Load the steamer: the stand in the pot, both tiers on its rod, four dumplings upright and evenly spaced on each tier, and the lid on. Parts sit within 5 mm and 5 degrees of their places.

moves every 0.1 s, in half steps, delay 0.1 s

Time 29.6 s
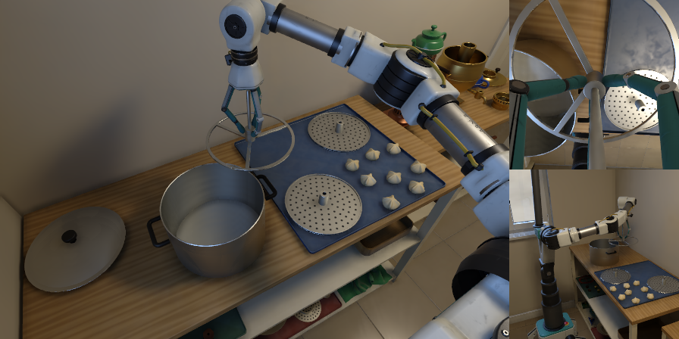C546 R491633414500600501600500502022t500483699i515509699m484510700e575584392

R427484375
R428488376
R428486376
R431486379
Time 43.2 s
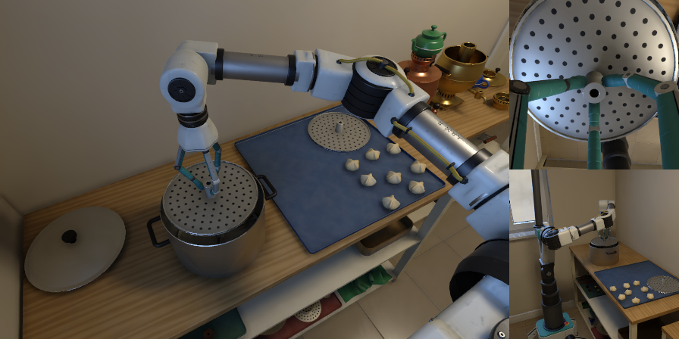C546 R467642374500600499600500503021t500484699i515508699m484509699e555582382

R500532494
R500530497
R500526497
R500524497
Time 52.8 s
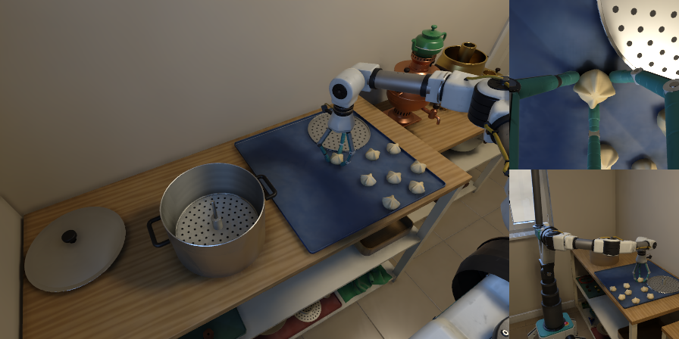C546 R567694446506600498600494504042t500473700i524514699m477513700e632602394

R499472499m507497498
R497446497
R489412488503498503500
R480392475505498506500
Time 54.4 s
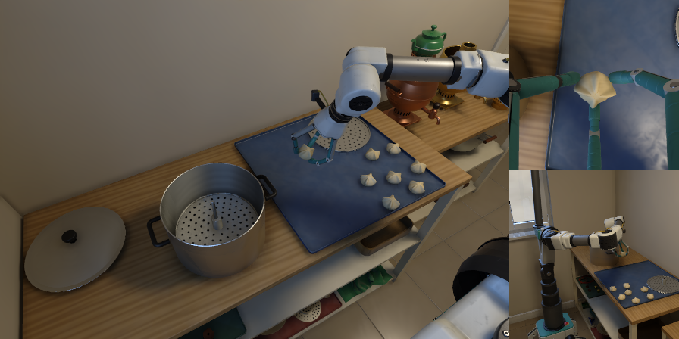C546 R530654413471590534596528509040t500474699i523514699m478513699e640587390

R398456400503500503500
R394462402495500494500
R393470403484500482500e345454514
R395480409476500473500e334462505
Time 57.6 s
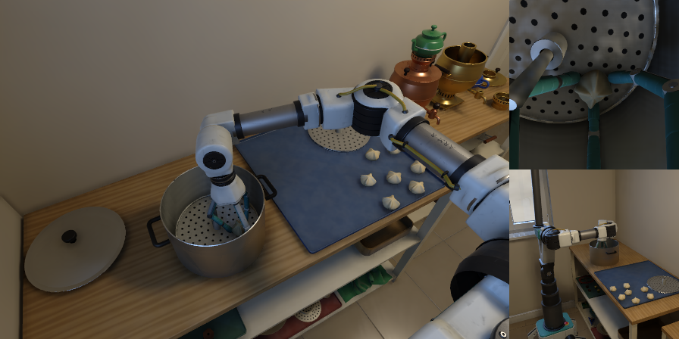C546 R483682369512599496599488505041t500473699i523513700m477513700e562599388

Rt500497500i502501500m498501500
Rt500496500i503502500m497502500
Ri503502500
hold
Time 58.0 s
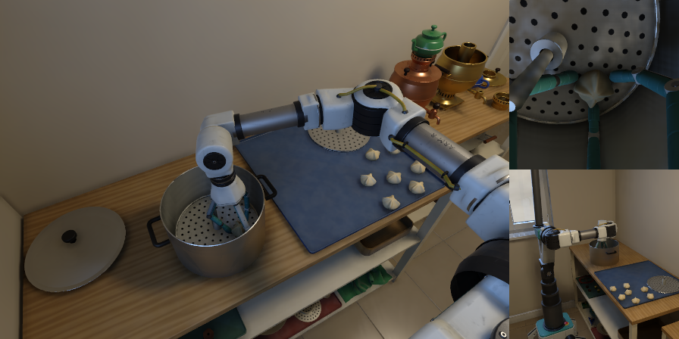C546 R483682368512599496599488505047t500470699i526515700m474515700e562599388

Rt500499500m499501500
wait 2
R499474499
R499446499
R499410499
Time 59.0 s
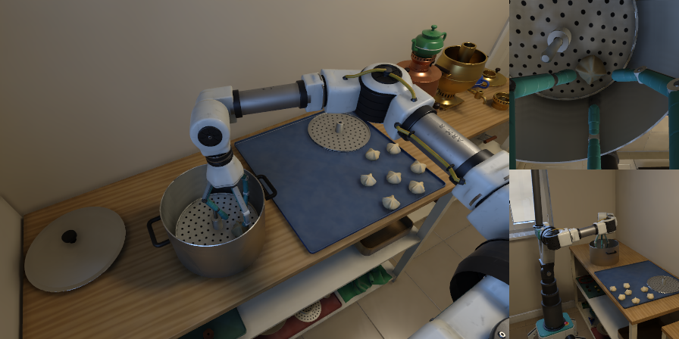C546 R483663369511599496599489505052t500468699i528516700m472516700e562589388

R549380515515502513500t500499500m499501500
R578414526523502522500
R600448536530504530500
R614478539531504534500
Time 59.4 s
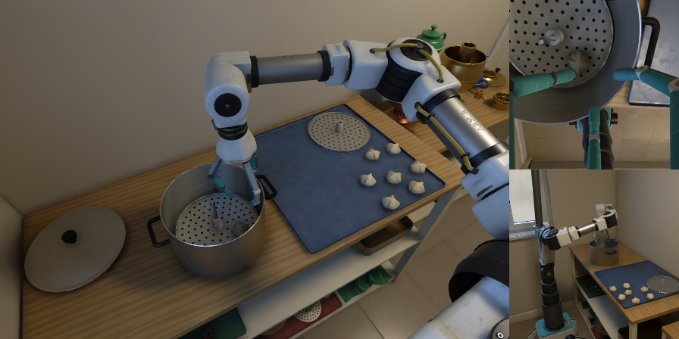C546 R491646372503600505600497503055t500466699i530517700m471517700e572578389

R618492541534504534500
R623502542534504534500
R627506544534504531500
R629514547531504528500
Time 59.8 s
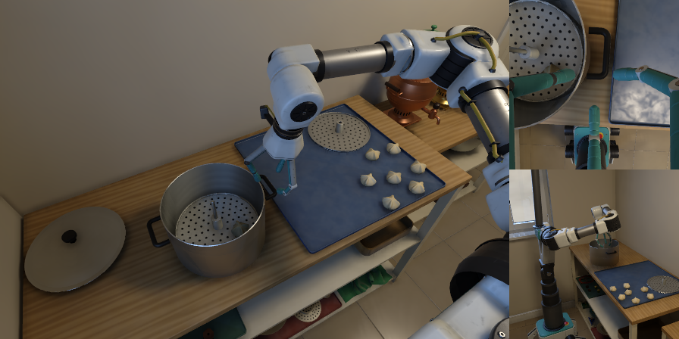C546 R511645382482595526598518502055t500466699i530517700m471517700e607575394

R631520549529504525500e692532479
R629528550525506518500e680540469
R628532551521506514500e671546456
R625540551515508505500e659550449
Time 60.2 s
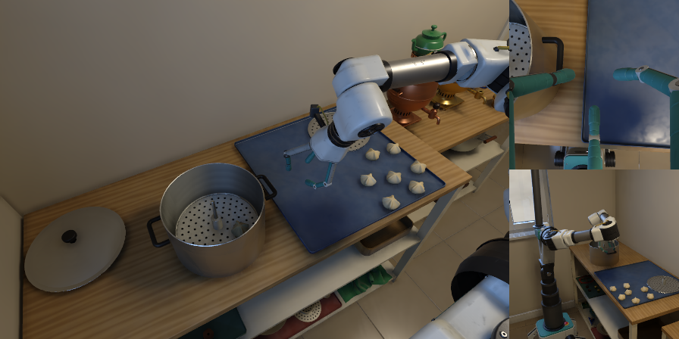C546 R531648392472587540595530503055t500466699i530517700m471517700e636581390

R622546551511508501500e647554442
R619552551506508495500e630552438
R615556552502508490500
R615560552498510486500
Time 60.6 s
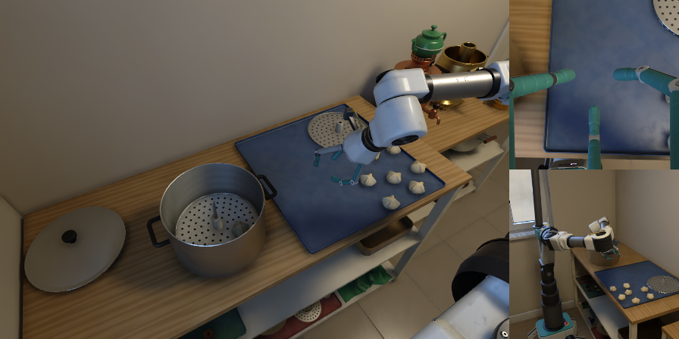C546 R551656401474586545596529500055t500466699i530517700m471517700e657589381

R614562553498510483500
R614562553497510481500
R612562552497510481500
R609562552495510483500
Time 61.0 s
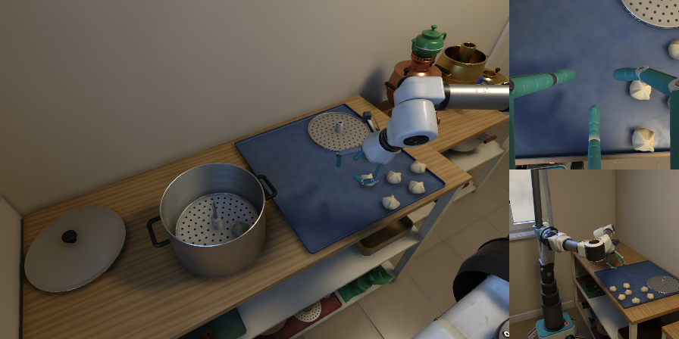C546 R567665409483588544598521496055t500466699i530517700m471517700e666594375

R604558549496508484500
R586548541498506486500
R567536529499506490500
R540520517499504493500
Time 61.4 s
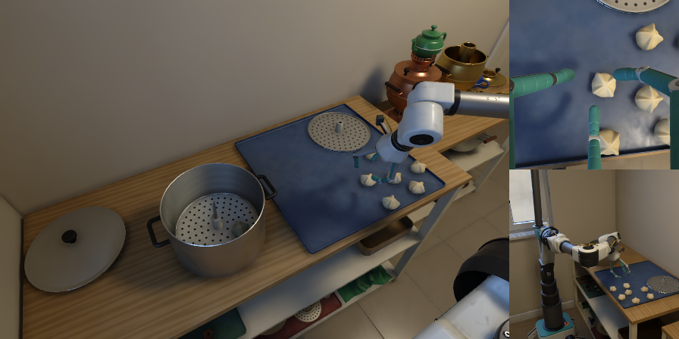C546 R584675417492590543599513491055t500466699i530517700m471517700e675598367

R520510507
R507502502
hold
hold
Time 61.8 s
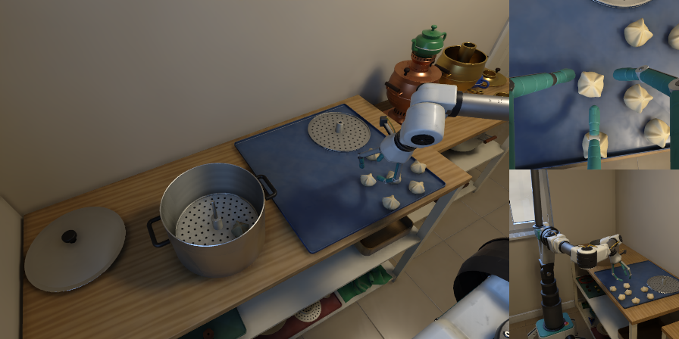C546 R588677418495590543599511490055t500466699i530517700m471517700e677599365

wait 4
R497496497
hold
hold
R499500501493500498500
R498504504485500498500
R498510507473500497500
R497514511465500497500
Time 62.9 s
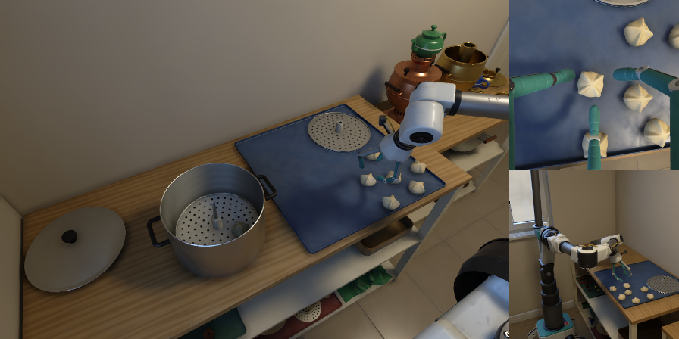C546 R588677419495592538599510489055t500466699i530517700m471517700e675599367

R497518514458500498500e472492531
R497522514455500498500
R498528515455500498500
R497536514456498497500
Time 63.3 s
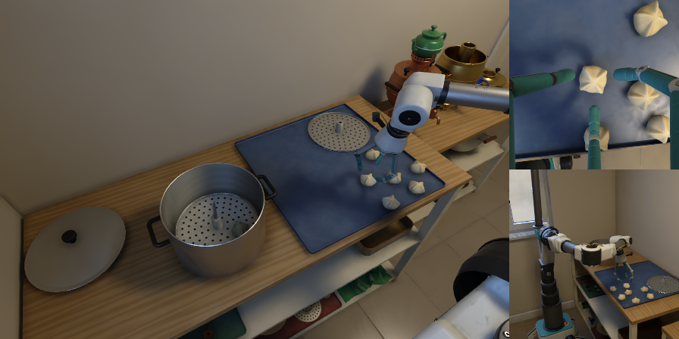C546 R587681420497599516599505487055t500466699i530517700m471517700e669598373

R497544511463498498500
R498550507472500499500
R500548503
R500540500
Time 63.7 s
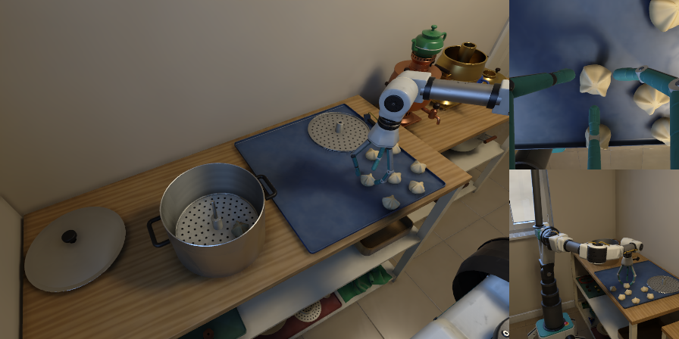C546 R587688420498600498599502487055t500466699i530517700m471517700e664599377

R499526499
hold
hold
hold
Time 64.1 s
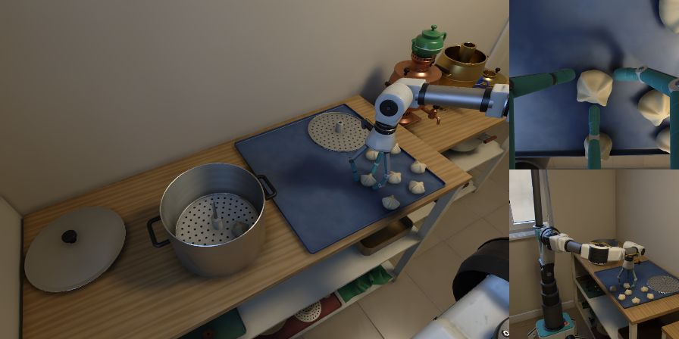C546 R587693421498600494599501487055t500466699i530517700m471517700e662600378

R500498497
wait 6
Rt500505500i496497500m504497500
R500496497
Rt500505500i495498500m504497500
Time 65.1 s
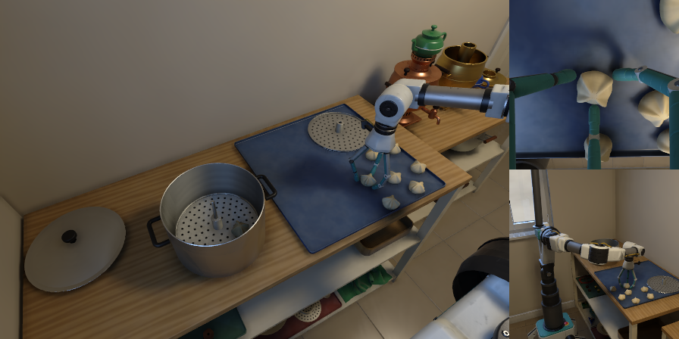C546 R587694421498600495599501487047t500470699i527515700m474515700e662601378

Rt500505500i495498500m505498500
Rt500505500i495498500m505498500
R500498497t500501499i497498499m503498499
Rt500504498i492495497m507495497
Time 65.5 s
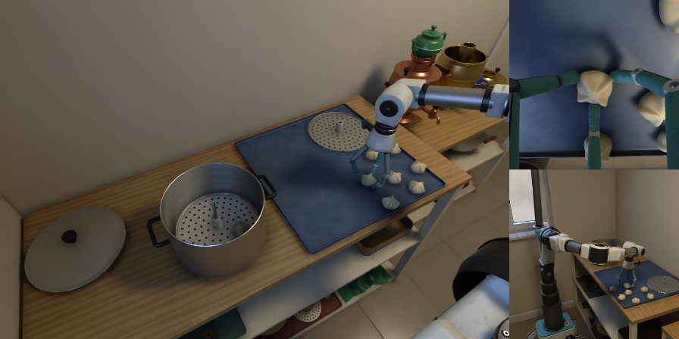C546 R587693421498600495599501487043t500473700i525514700m476514700e663600378

hold
R500484497t500505499i493497498m507496498
R499460496i494497499
R492430494
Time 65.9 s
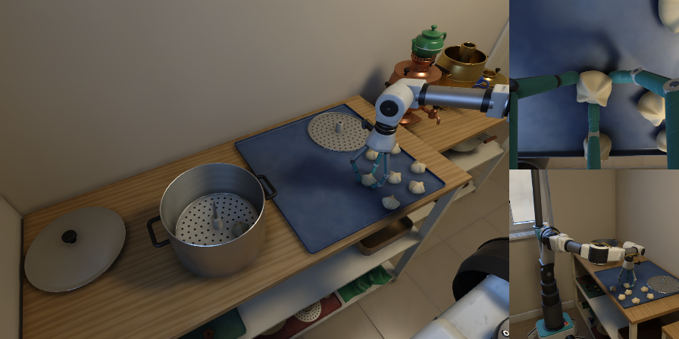C546 R588693421498600495599501487041t500473699i523513699m476513699e663600378

R481402488503500503500
R460392474508500506500e506472495
R433398459514500512500
R411414443520500517500
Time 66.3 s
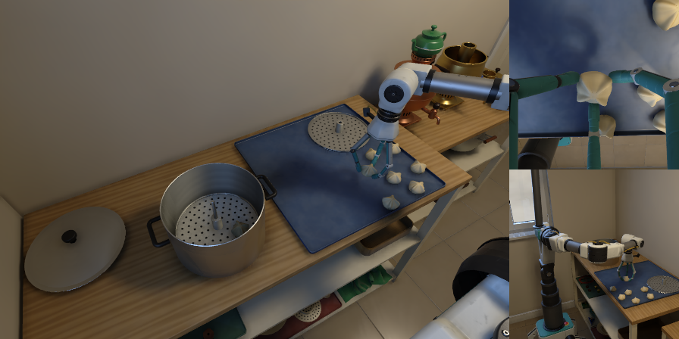C546 R582677418495600498599505487041t500473699i524514699m477513699e664596377

R394428437523500519500
R388434434523500522500
R386436431524500524500
R386438431524500524500e474478519
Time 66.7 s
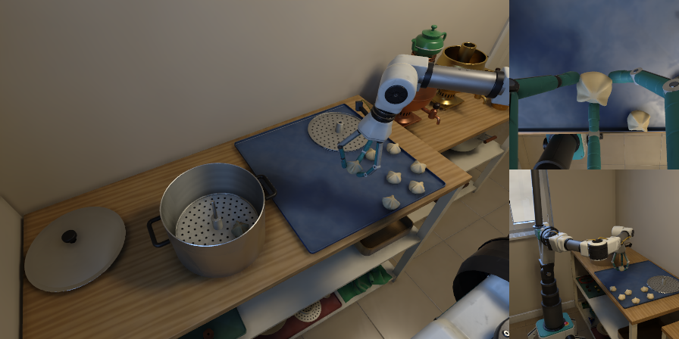C546 R567667411486598510598516488041t500473699i523513699m477513699e663594378

R384440430524500524500e462470521
R384440430524500524500
R384442430524500524500
R383442431523500522500
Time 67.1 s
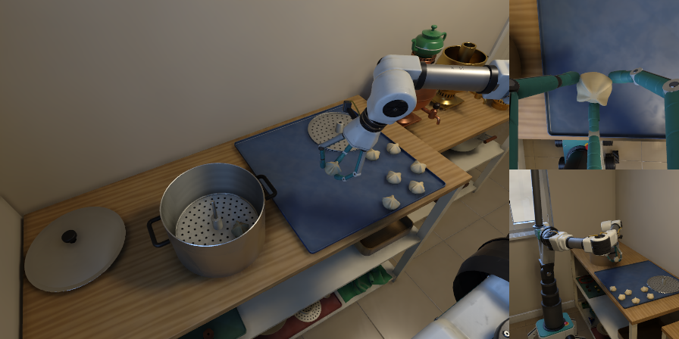C546 R545656400472593525595531491040t500473699i523513699m477513699e654588383

R383444431520500519500
R379448432515500516500e395454539
R377456431511500512500i494496498m505496499e379448537
R374462433503500506500
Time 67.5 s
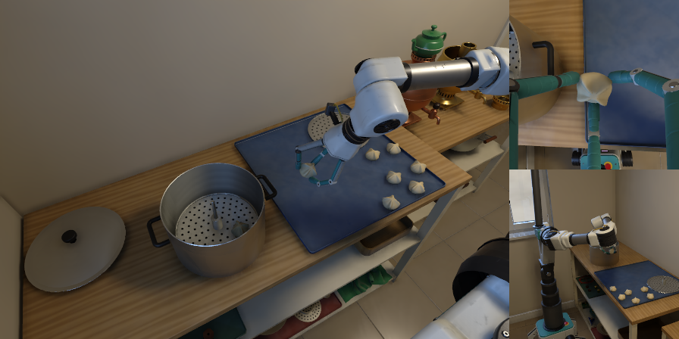C546 R528649391464587533592540494040t500473699i523513699m477513699e642583388

R371470433494500500500
R370478435486498491500
R367488434478498485500
R364494434473498479500e334488502
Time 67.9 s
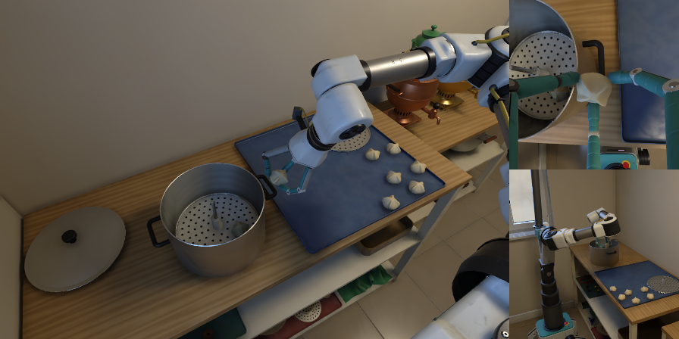C546 R508645381465589530592538493040t500473699i523513699m477513699e617576394

R364498437467498476500
R364500437466498474500
R364502437464496473500
R366502439463496474500
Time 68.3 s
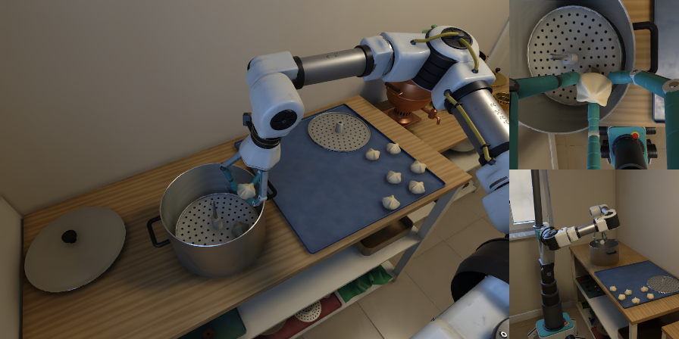C546 R487645371478597513597523488040t500473699i523513699m477513699e589574393

R368504439464498476500
R384502446470498479500
R406502456475498482500
R436500469484498488500
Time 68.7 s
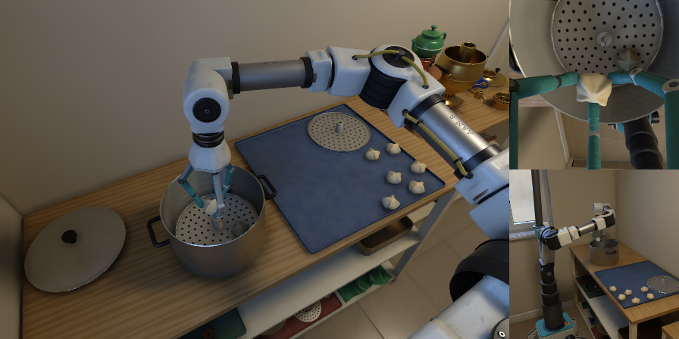C546 R468646361492600494599507487040t500473699i523513699m477512699e563579386

R466500480i496496499
hold
R496498496
hold
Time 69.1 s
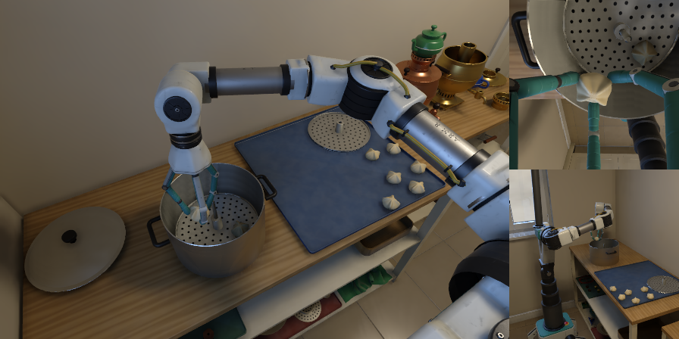C546 R462646357497599488599502488040t500473699i523512699m477512699e553582381

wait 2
R500498497500502500500
R500502497
R500524497
R500550497
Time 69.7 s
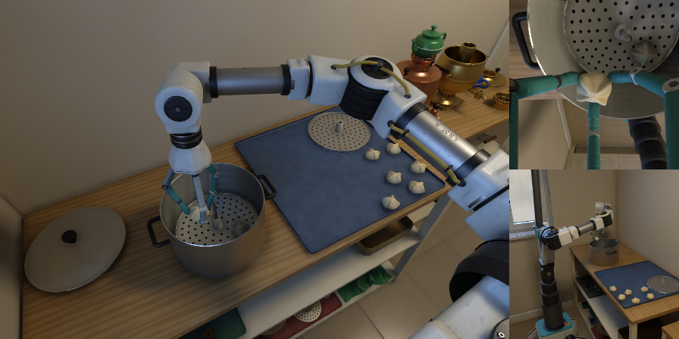C546 R462647357496599488599502487040t500473699i523512699m477512699e553582381

R500586497
R500612500
R500628497
R501628499
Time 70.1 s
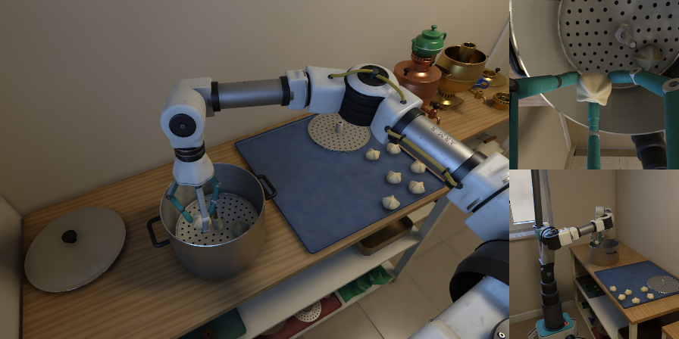C546 R462660357496599488599502487040t500473699i523512699m478512699e553590382

R502608496m504496499
R503586497
R500562497
R500546497t500503500i496498499m503497499
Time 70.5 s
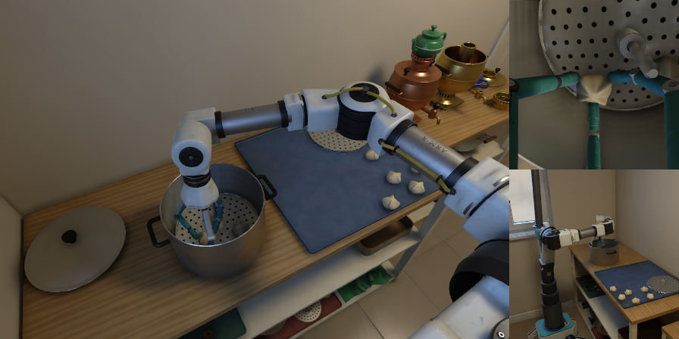C546 R463676357497599488599502487040t500473699i523512699m477512699e553597383

R500528497t500501500i499499500m501499500
R500514497t500499500i501500500m500501500
Ri501501500m499501500
Rt500498500i502501500m498501500
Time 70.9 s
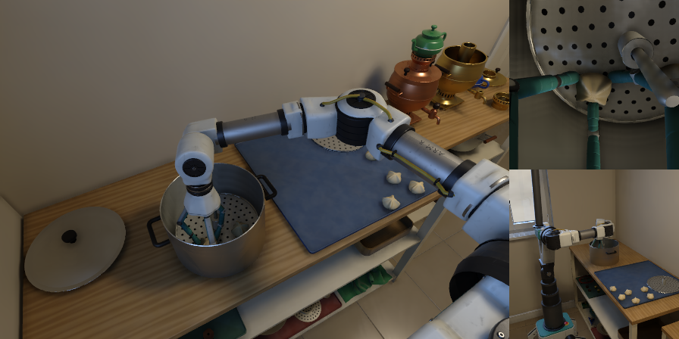C546 R463682358496599488599502487042t500472699i524513699m477512699e553601383

Rt500498500i502501500m498501500
Rt500497500i502501500m498501500
Rt500498500i502502500m497502500
hold
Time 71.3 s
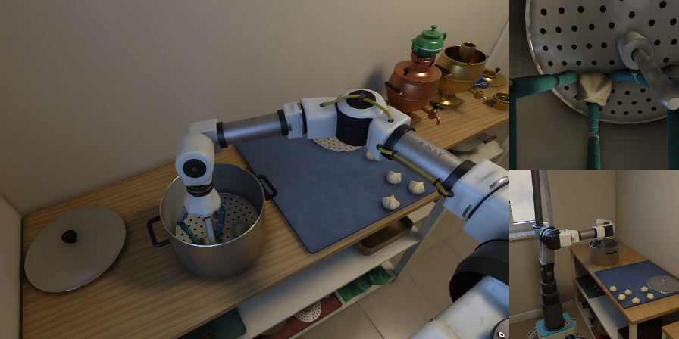C546 R463682358496599488599502487047t500469699i526514699m474514699e553601383

Rm499502500
Ri501501500
Rt500499500m500501500
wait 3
R499474499
R499448499
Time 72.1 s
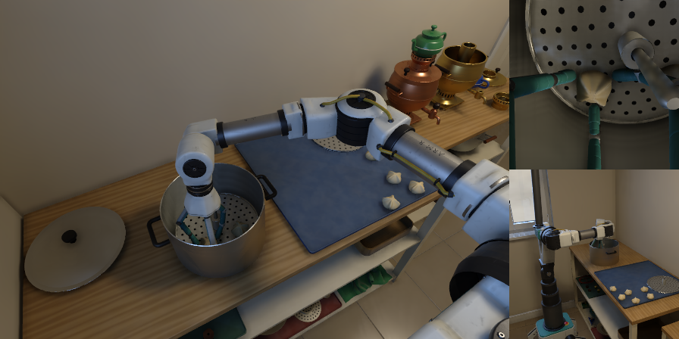C546 R463682358496599488599502487052t500468699i528516699m472516700e553601383

R497412497
R500386497e503438497
R499368496e499428493
R503360497t500499500i501501500m498501500
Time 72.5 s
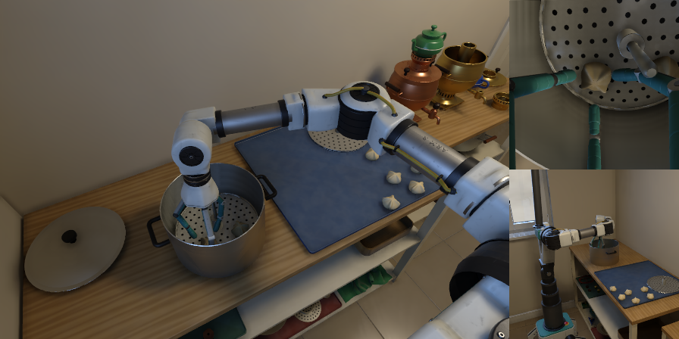C546 R463672358496599488599502487052t500468699i528516699m472516700e553595383

R523366501503504503500
R549380507508510509500
R587412515515518513500
R615446522519524518500
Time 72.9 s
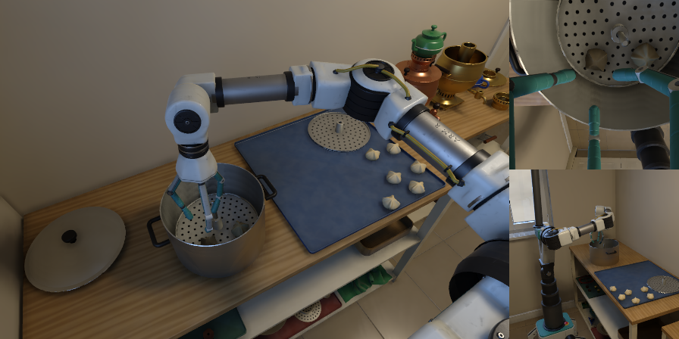C546 R465651358494599490599504485054t500467699i529517699m471517700e557583383

R635474526520528522500
R642490528522528524500
R643498526522528524500
R642502525522530521500e665482520
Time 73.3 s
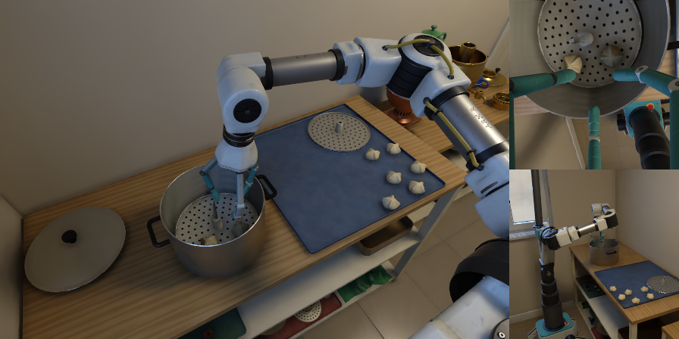C546 R484644364482598503594518472054t500467699i529517699m471517700e581576392

R640506523520530519500e660486509
R639508525518530516500
R638512526515528513500
R636518528512528510500
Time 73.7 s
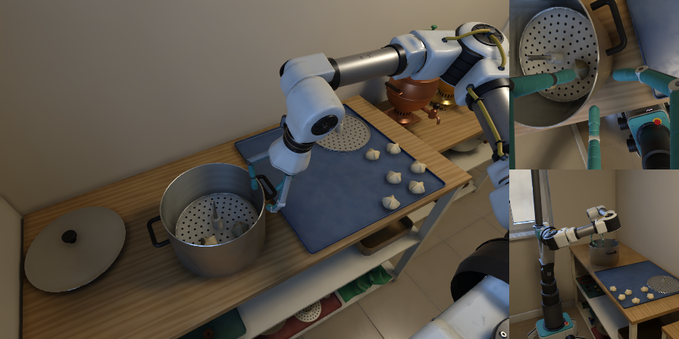C546 R506645369472594518586533460054t500467699i529517699m471517700e606574394

R635524529508530506500
R635530529506530503500e643532473
R632534529501528499500e642534465
R630538530500528497500
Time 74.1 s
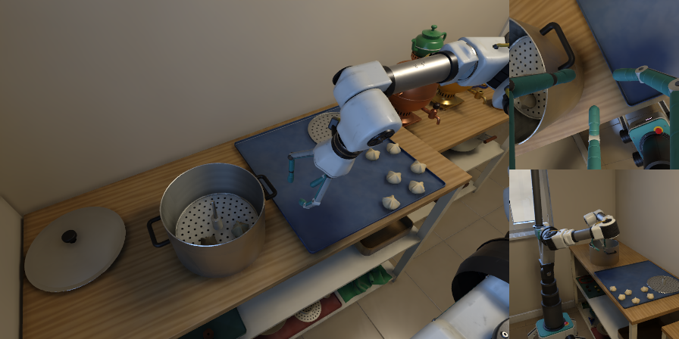C546 R528648375470591528576540449054t500467699i529517699m471517700e629577391

R627544530495528494500
R625548530492528491500
R623552531491528490500
R623552531489526488500
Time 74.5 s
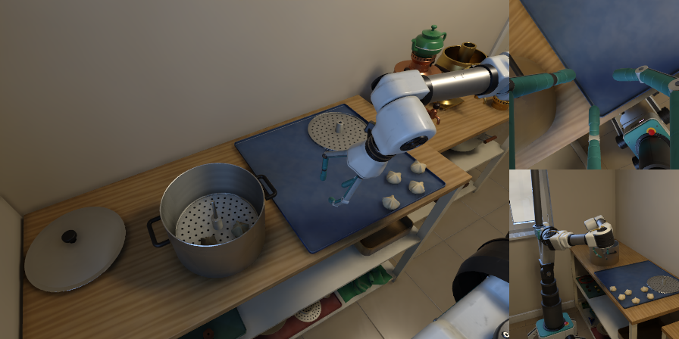C546 R549655381476592530568538438054t500467699i529517699m471517700e650584385

R623552531489526488500
R623552531489526488500
R624552533488528490500
R623552531488528490500
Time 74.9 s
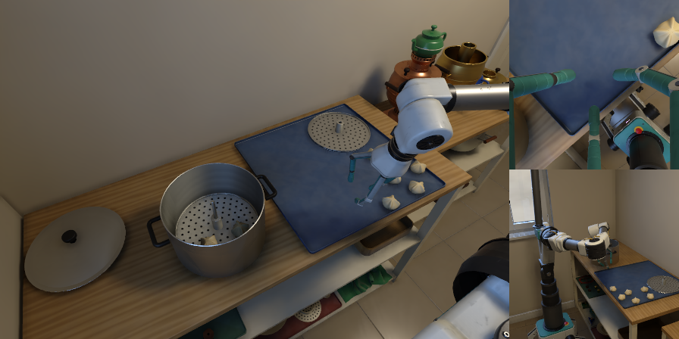C546 R569664386486595527560530426054t500467699i529517699m471517700e667593374

R620552531489526488500
R613548529489524488500
R594540526492520491500
R573530518493516493500
